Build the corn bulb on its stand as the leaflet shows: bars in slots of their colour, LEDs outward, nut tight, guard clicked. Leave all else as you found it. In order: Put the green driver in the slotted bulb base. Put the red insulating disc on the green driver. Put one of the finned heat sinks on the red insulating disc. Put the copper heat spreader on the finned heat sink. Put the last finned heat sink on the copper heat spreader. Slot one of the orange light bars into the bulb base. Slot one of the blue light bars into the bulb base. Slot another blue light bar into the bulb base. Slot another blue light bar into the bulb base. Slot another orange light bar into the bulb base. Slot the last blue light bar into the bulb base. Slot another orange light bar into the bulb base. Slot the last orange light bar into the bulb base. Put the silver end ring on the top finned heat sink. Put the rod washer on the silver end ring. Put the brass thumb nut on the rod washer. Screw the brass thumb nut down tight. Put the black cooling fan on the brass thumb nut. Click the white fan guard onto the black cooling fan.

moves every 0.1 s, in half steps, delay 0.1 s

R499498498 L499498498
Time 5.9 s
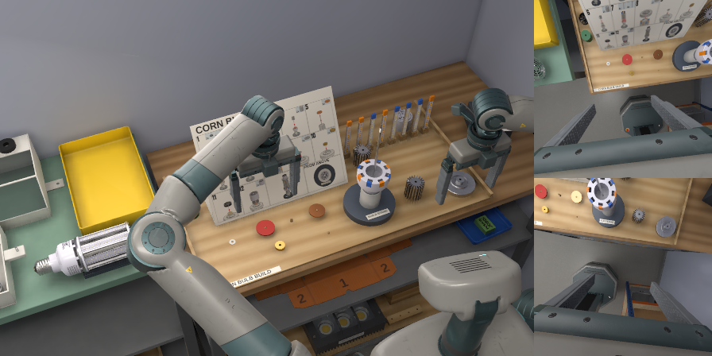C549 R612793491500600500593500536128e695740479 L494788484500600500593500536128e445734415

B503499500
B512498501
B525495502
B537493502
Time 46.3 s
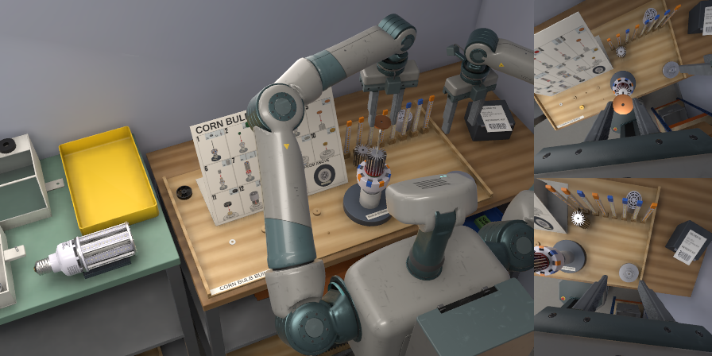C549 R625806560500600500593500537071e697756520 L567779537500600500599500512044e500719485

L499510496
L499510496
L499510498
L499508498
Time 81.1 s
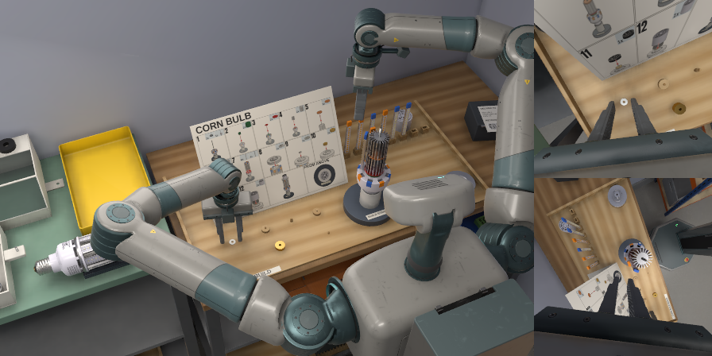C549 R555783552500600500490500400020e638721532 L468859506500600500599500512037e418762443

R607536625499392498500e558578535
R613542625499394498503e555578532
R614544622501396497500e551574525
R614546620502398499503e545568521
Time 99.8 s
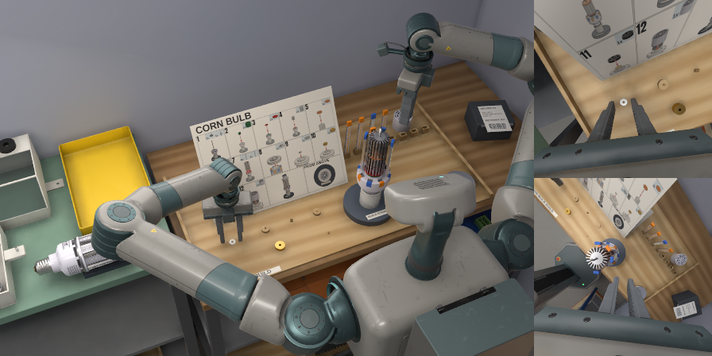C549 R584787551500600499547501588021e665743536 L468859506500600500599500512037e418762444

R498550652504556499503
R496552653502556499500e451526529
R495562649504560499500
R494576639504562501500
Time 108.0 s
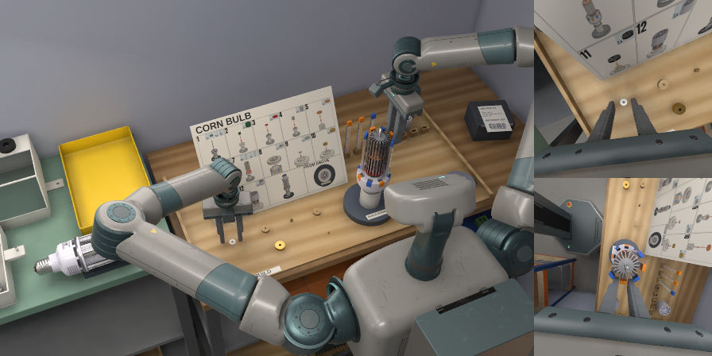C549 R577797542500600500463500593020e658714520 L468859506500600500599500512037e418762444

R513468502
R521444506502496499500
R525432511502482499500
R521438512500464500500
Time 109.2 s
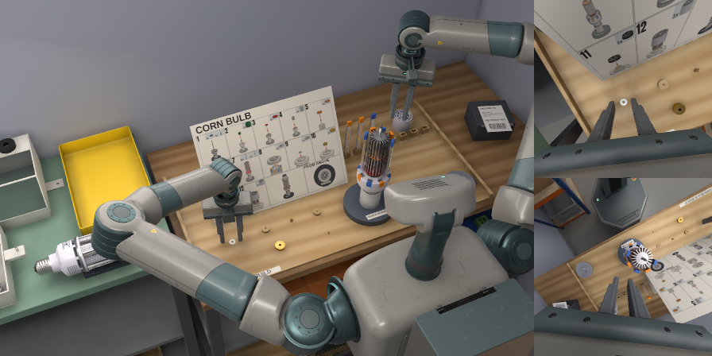C549 R579785550500600500401500514020e661722526 L468858506500600500599500512037e418762444

R483532556502364499500e474558549
R484538560500364500503e472560547
R484542566500364500500e471560546
R487544570500364500500e470560542
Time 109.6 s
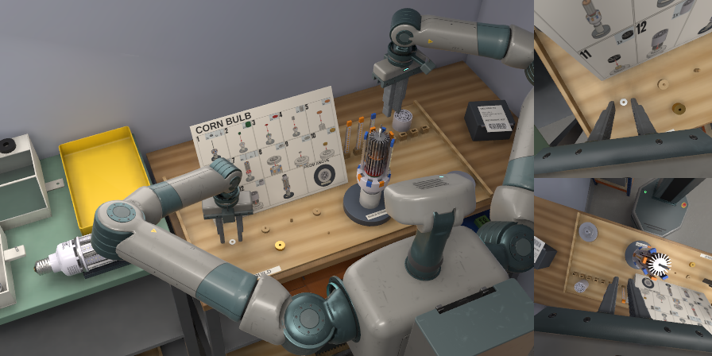C549 R576790559500600500419500441023e657731533 L468859506500600500599500512037e418762444

R489546573500364500500e470556537
R492548572502364499503
R494548571502366499500
R497548568503366501500
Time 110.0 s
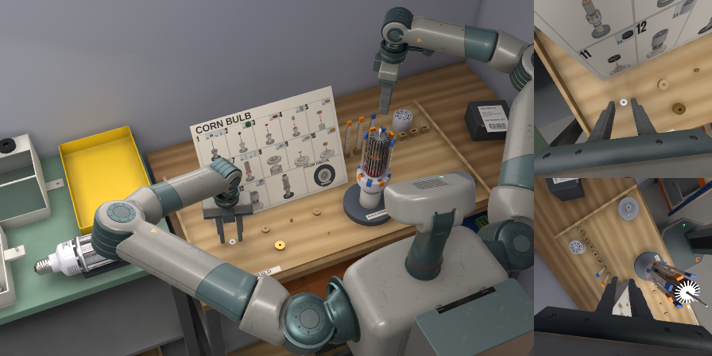C549 R574798571500600500482500402026e653740539 L468859506500600500599500512037e418762443

R499550568500366500500
R501550565500366500500e475552525
R501552559502366499500e475546521
R503550552503364501500e479544520
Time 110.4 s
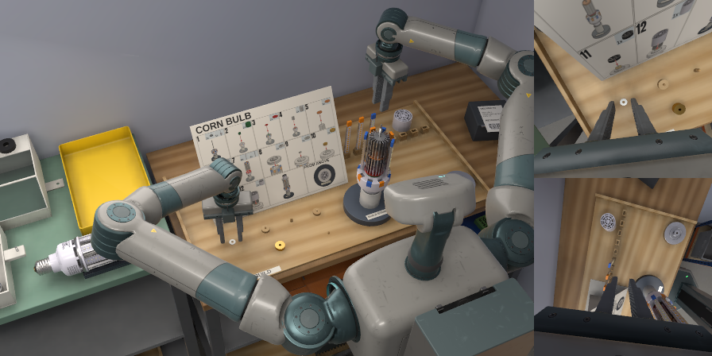C549 R574806583500600500554500416026e649750544 L468858506500600500599500512037e418762443

R503550541503364501500e486542515
R502548531502364499500
R501546516502370499500
R499542504502380499500
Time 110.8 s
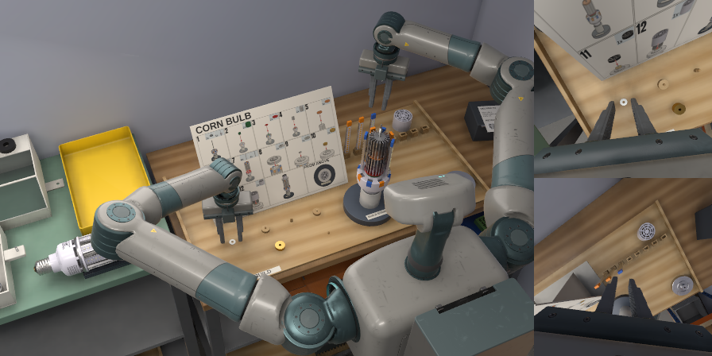C549 R574815591500600500597500476026e647756547 L468859506500600500599500512037e418762443

R499548496500410500500
R498556494500442500500
R499558496500470500500
R501552497
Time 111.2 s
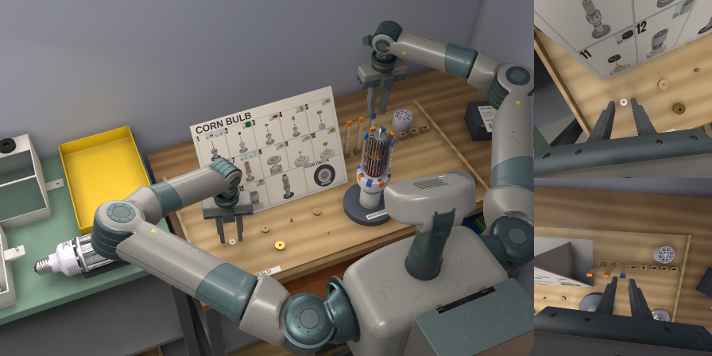C549 R573822591500600500595500532026e647762548 L468858506500600500599500512037e418762443

R501534497
hold
hold
hold
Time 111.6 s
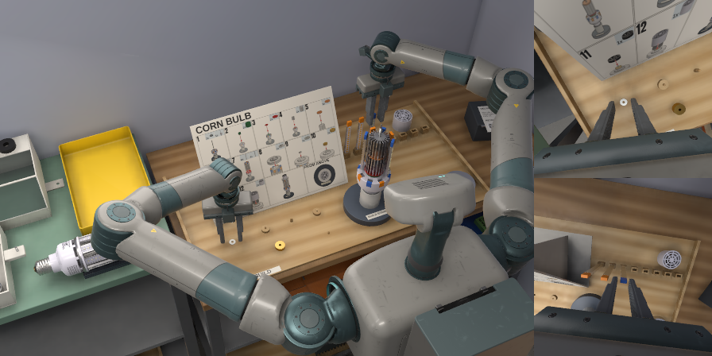C549 R573830591500600500593500537026e648766549 L468859506500600500599500512037e418762443

hold
R502498499500500500482
hold
hold
hold
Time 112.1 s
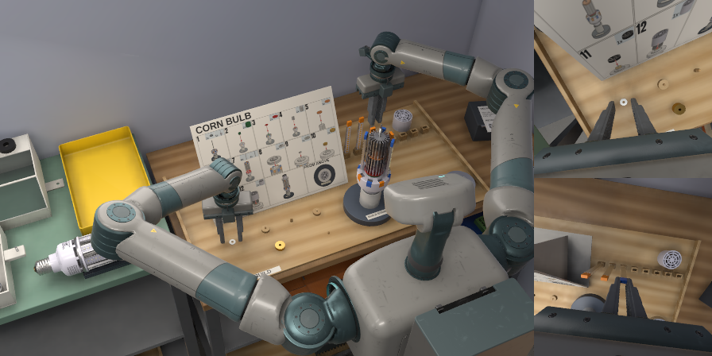C549 R573830591500600500593500537013e648766549 L468859506500600500599500512037e418762443

R501484497
R501456497
R503424491502502499504
R508400474502504499500e504448488
R513386449500508500500e515440482
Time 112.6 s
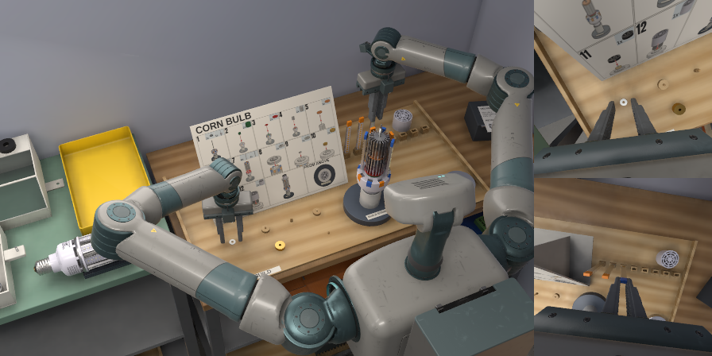C549 R573825591500600500593500537013e647764548 L468859506500600500599500512037e418762443

R513374424500512500500e522434478
R495378403498520501500e509432478
R460392387500528500500
R427414377497536499500
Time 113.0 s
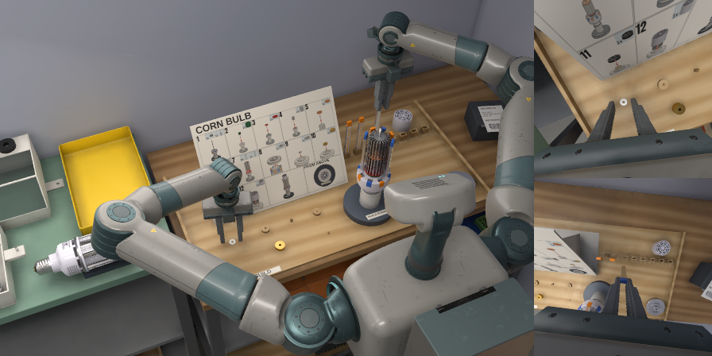C549 R575806581500600501595500531013e651753545 L468858506500600500599500512037e418762443

R401430373497540499500
R391440370497544499500
R392446367498546501500e413436487
R404456359499546503500e420436482
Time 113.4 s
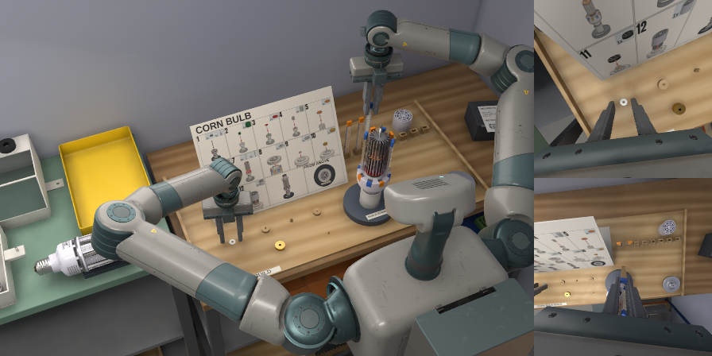C549 R562793562500600501599499510013e643743543 L468859506500600500599500512037e418762443

R423470346499546503500e435438477
R453486341499546503500e458446476
R494494344498544501500e491452473
R535500372498540501500e526464477
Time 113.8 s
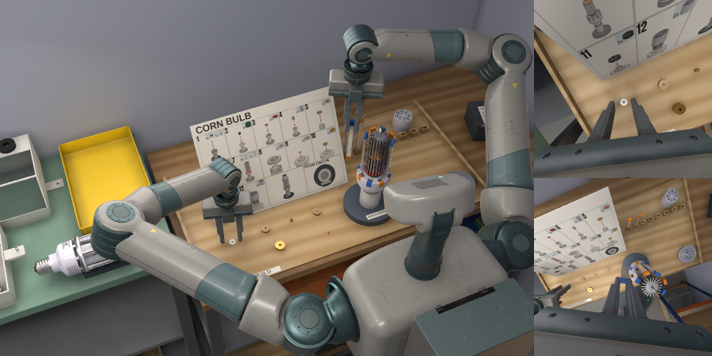C549 R548787538500600501599500484013e632732539 L468859506500600500599500512037e418762444

R569504422498536501500e559484482
R582506473498528501500e577504491
R573508516496518501500e573518499
R552510531
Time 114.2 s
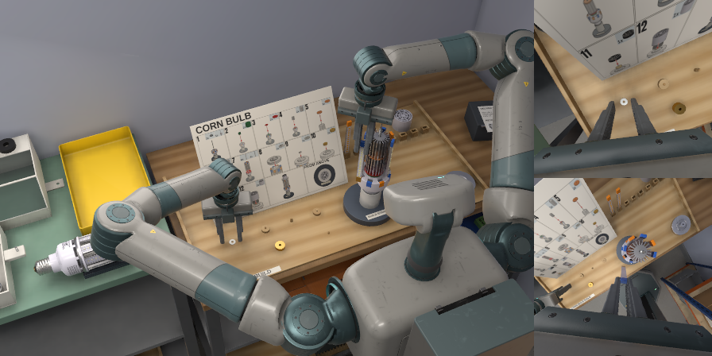C549 R555788522500600501593500464013e639727535 L468859506500600500599500512037e418762443

R530514526
R513514513
R505510503502500499500
hold
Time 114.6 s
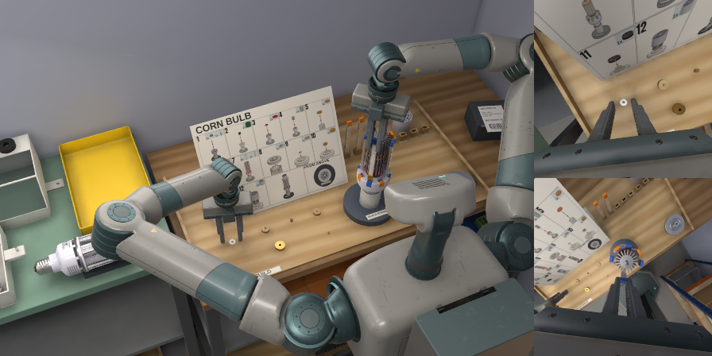C549 R562790526500600499592500460013e646730536 L468859506500600500599500512037e418762444

hold
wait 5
R504498499
hold
hold
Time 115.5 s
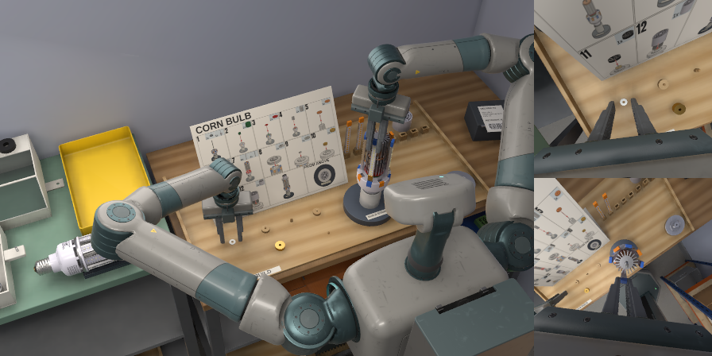C549 R562791527500600500592500460013e646730536 L468859506500600500599500512037e418762444

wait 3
R500500500
R501500502
R503504501
R502506499
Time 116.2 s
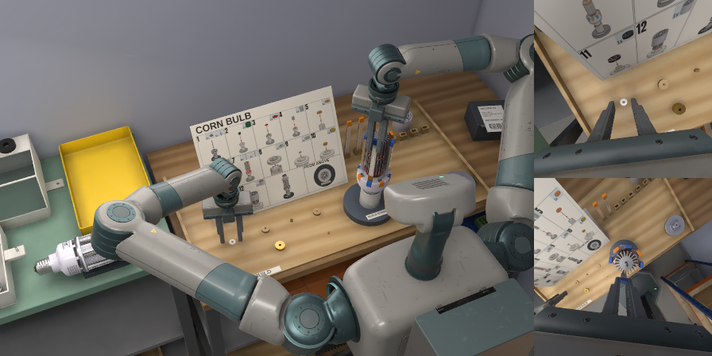C549 R562791527500600500592500460013e646730536 L468859506500600500599500512037e418762444

R502510499
R501512497
R501514497
R501514497
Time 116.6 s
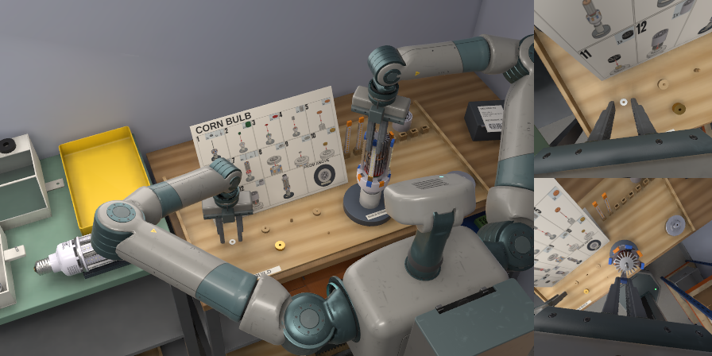C549 R562792527500600500592500460013e646731537 L468859506500600500599500512037e418762444

R502514499
R502512499
R502512499
R502512499
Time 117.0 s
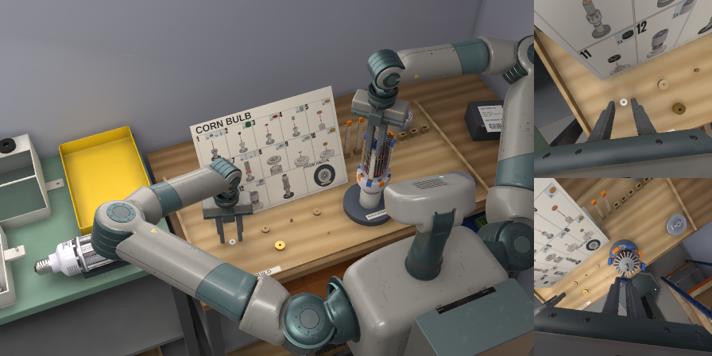C549 R562795527500600500592500460013e646733537 L468859506500600500599500512037e418762444

hold
R501506497
hold
hold
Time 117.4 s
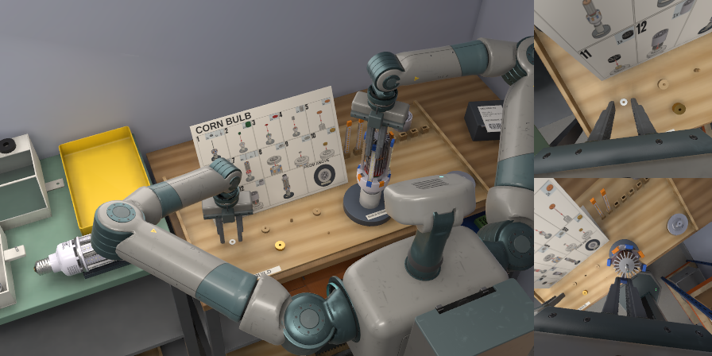C549 R562797527500600500592500460013e646734538 L468859506500600500599500512037e418762444

hold
hold
R502500499500500500510
R502500499500500500507
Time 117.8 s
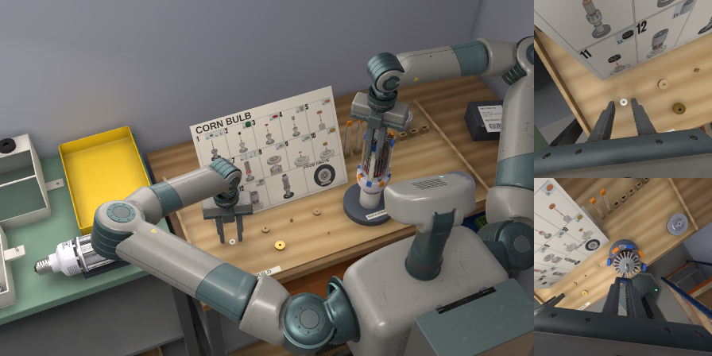C549 R562797527500600500592500460015e646733538 L468859506500600500599500512037e418762444

R501496497
R498472488
R491442480
R480412484500490500500e475458481
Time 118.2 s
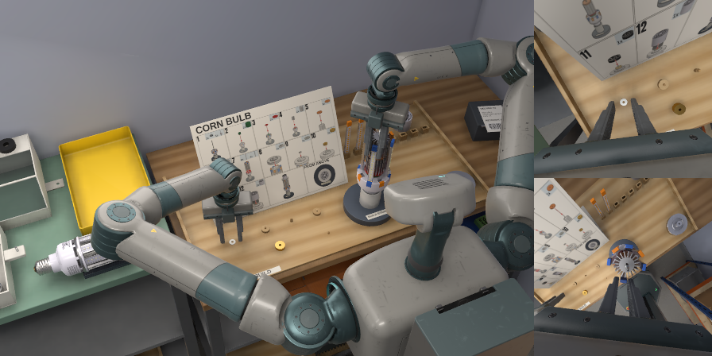C549 R562795526500600500592500460020e646733538 L468859506500600500599500512037e418762444

R470400499500480500500e465458482
R464418537500466500500
R465448579500460500500
R475490620500456500500
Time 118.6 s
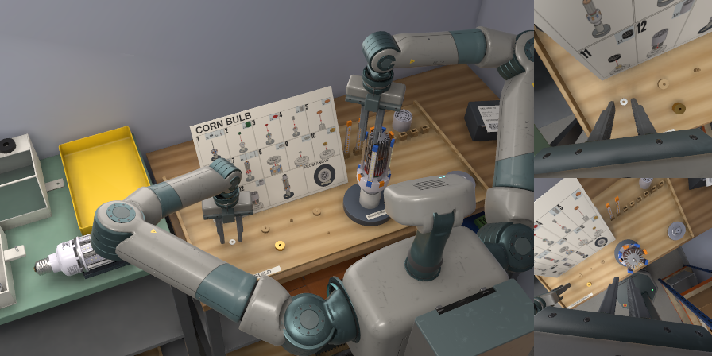C549 R557781528500600500596500472020e641727535 L468858506500600500599500512037e418762444

R490522647500456500503e478556535
R506542658503458501500e489564535
R520554660503460501504e496564533
R533564656503460501500
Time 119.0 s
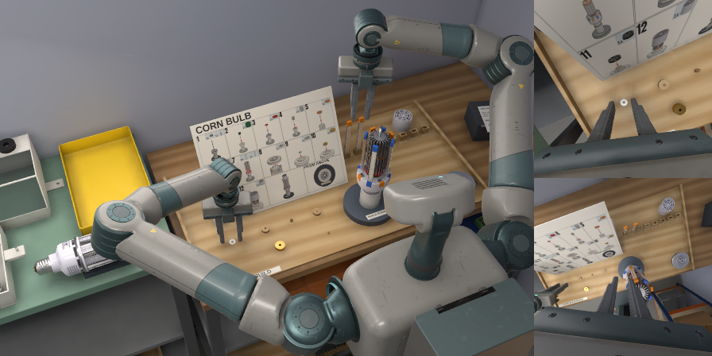C549 R555783551500600499600500496027e637734540 L468859506500600500599500511037e418762444

R540574651502460499500
R544592639502462499500
R544608625504462499500
R537630597504464501500
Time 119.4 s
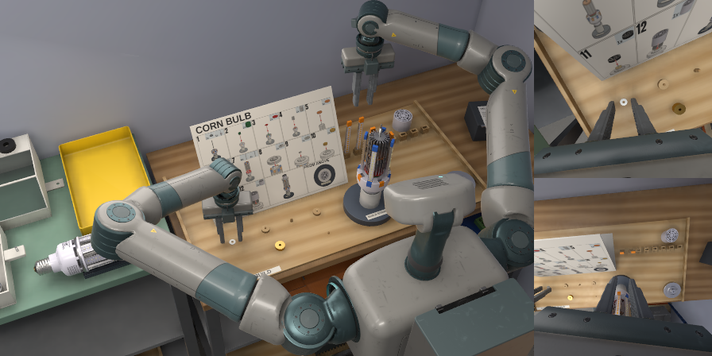C549 R560796575500600499598500518027e637745545 L468859506500600500599500512037e418762443

R528642571504466501500e515578520
R518640542503474501500
R509624522502484499500
R503596508
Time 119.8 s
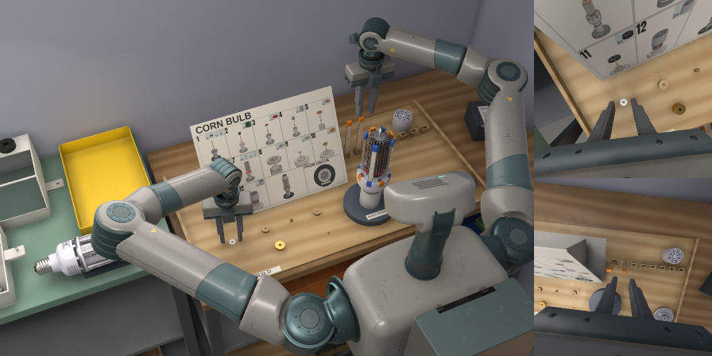C549 R564818587500600500594500535027e640758548 L468859506500600500599500512037e418762443

R501570502
R502540499
hold
hold
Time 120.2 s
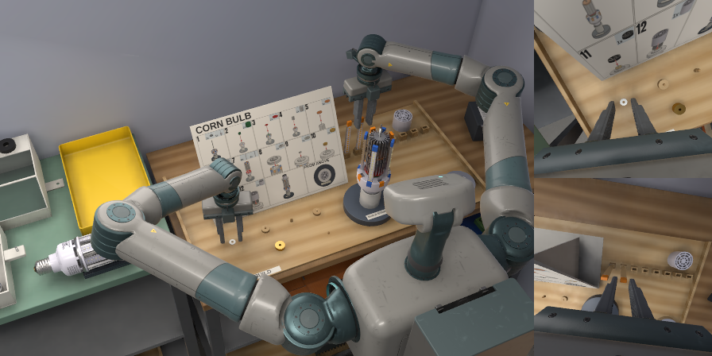C549 R564829587500600500593500537027e641765550 L468859506500600500599500512037e418762443

R501500497
hold
hold
R501498497500500500481
hold
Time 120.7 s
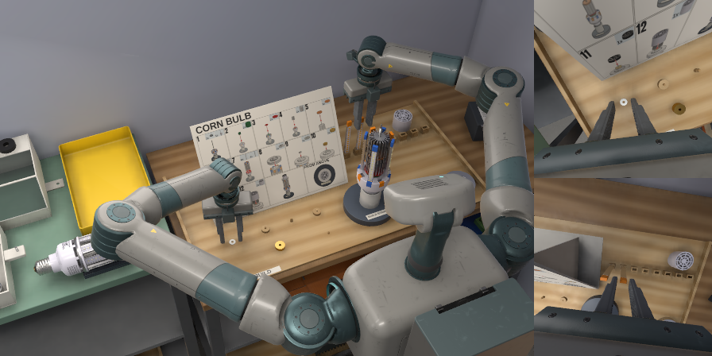C549 R564830587500600500593500536027e641765550 L468859506500600500599500512037e418762443

hold
hold
R501484497
R501458497
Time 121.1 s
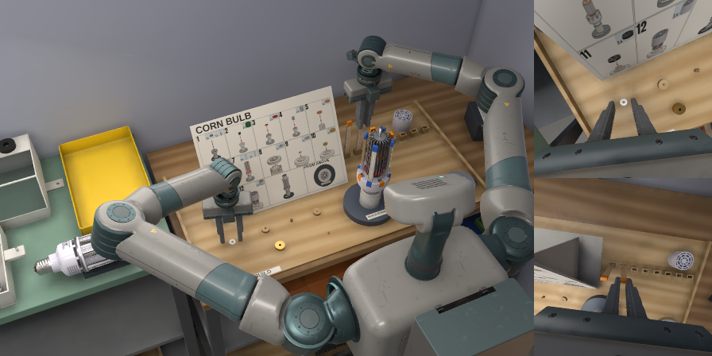C549 R564830587500600500593500536013e641765550 L468859506500600500599500512037e418762443

R504428492501502502504
R508408480500506500500
R512394460500514500500
R516380434500524500500e519436481
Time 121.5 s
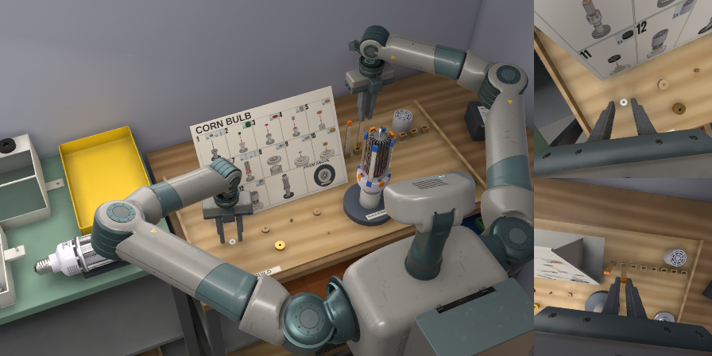C549 R565819586500600500594500535013e641761549 L468859506500600500599500512037e418762443

R504378412500542500500e516430478
R480388391498566501500e497424478
R449406380498588501500e470412474
R425424375497604499500e449400468
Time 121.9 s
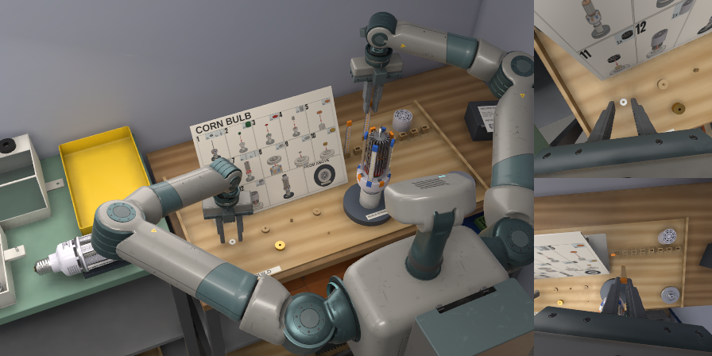C549 R565801572499600501600501510013e645750545 L468858506500600500599500512037e418762443

R413434371497612499500e435398465
R410442368498616501500e430404462
R422454368499616503500e439416461
R443470374499610503500e453436467
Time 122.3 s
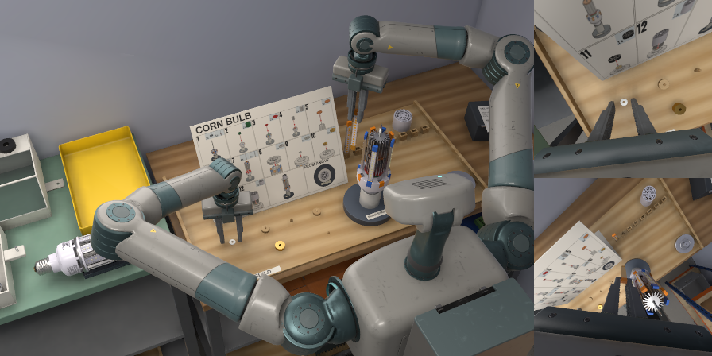C549 R551790551500600500587500450013e636734540 L468859506500600500599500512037e418762444

R476488390499598503500e483454474
R518500414499584503500
R549506444498564501500
R565508474498540501500
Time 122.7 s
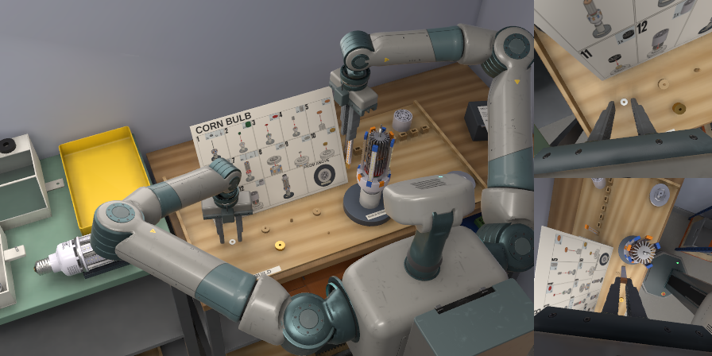C549 R547788534500600501549501413013e632724534 L468859506500600500599500512037e418762444

R556510492
R538512500
R517512501
R506508500
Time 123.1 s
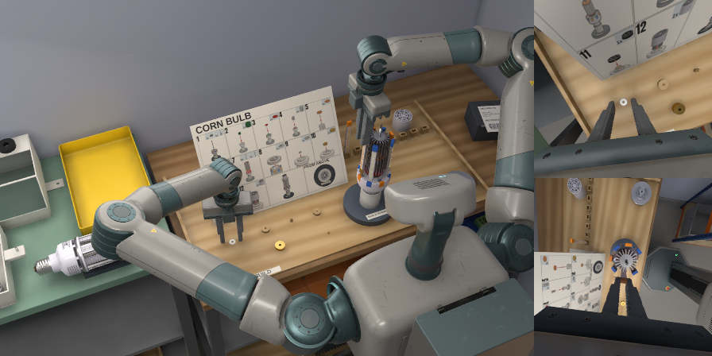C549 R555790533499600500537500407013e641724533 L468858506500600500599500512037e418762444

hold
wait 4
R504500499
hold
R506504498
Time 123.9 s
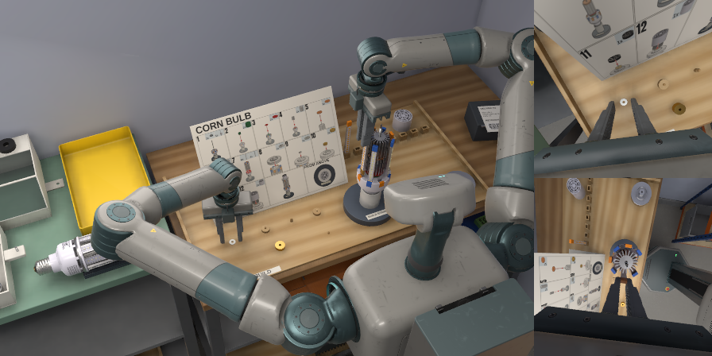C549 R556791533500600500537500407013e641724534 L468859506500600500599500512037e418762444

R504506499
R504510499
R502512499
R501512497
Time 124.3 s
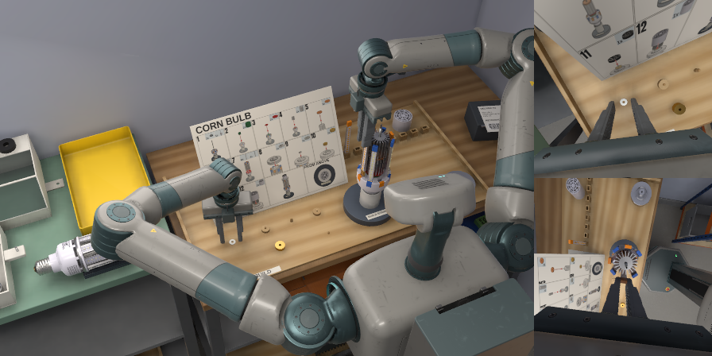C549 R556792533500600500537500407013e641725534 L468859506500600500599500512037e418762444

R501512497
R501512497
R501514497
R502514499
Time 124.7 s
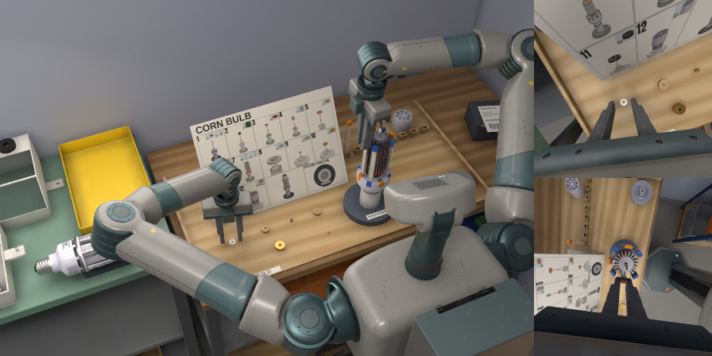C549 R556794533500600500537500407013e641726534 L468859506500600500599500512037e418762444

R502514499
R502510499
R501506497
R501502497
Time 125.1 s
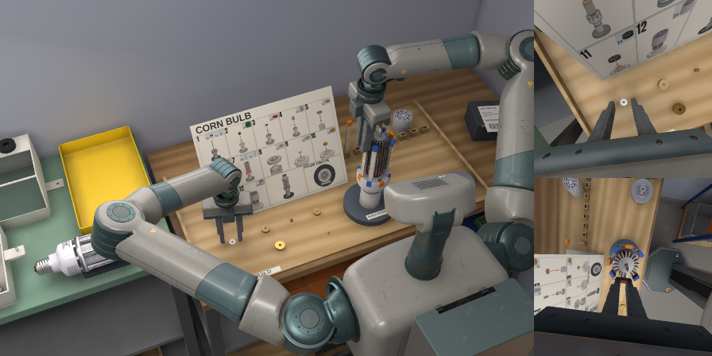C549 R556796533500600500537500407013e641727535 L468859506500600500599500512037e418762444

hold
hold
R502498499500500500510
R502498499500500500507
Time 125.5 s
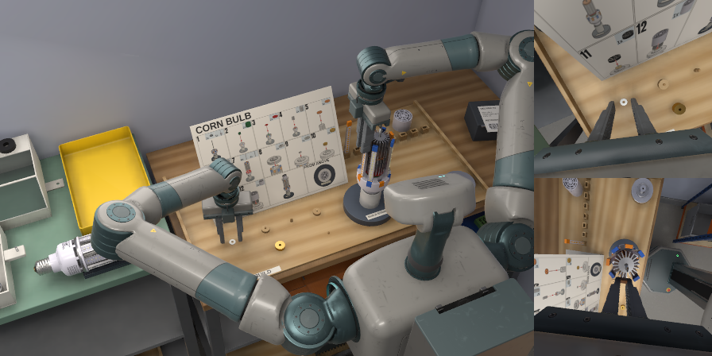C549 R556797533500600500537500407014e641727535 L468859506500600500599500512037e418762444

R501496497
R494474494e491486492
R484448491e480474485
R478432492500492500500e476470485
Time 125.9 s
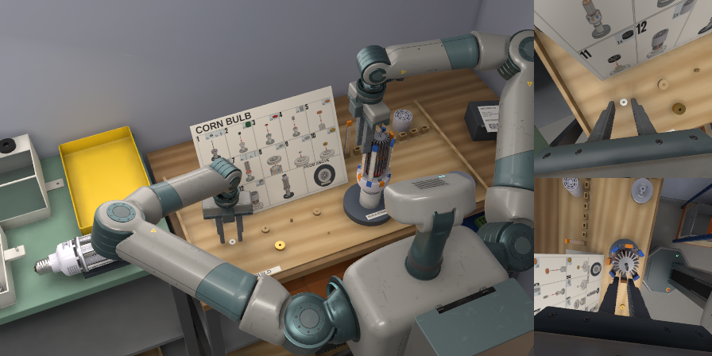C549 R556795533500600500537500407020e641727535 L468859506500600500599500512037e418762444

R478434499500484500500
R484450522500462500500
R491470547500440500500
R497494585500420500500
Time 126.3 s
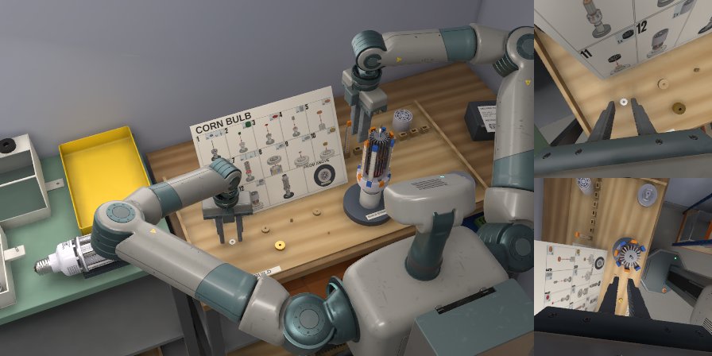C549 R552785534500600500548500412020e638723533 L468858506500600500599500512037e418762444

R501512618500406500503e486564540
R506532639501404502500e487572542
R511548648503406501503e486574540
R515564647503410501500
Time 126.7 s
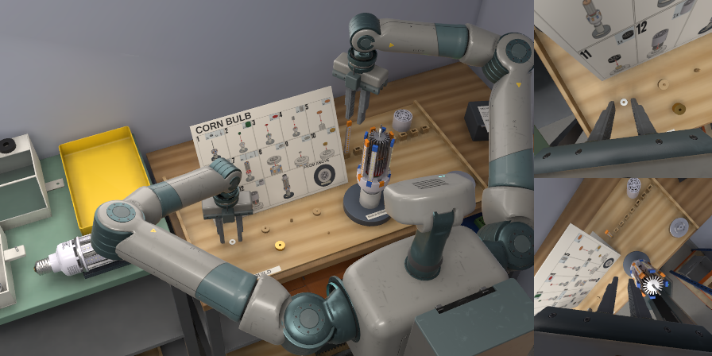C549 R552787552499600499585500447026e635731539 L468859506500600500599500512037e418762444

R518576642504414499500
R518594629502412499500
R514610611502412499500
R512622580503416501500
